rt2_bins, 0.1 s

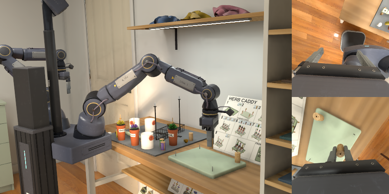R 234 -736 121, 0 0 -100, -97 -23 0, 23. L 221 268 288, 0 0 -100, 0 -100 0, 110. Base. Camera -984 -1361 564, 77 62 -17, 62 -78 -4

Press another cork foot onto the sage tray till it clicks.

0 115 119 125 127 128 122 255 128 128 128 128 128 128 0 128 128 128
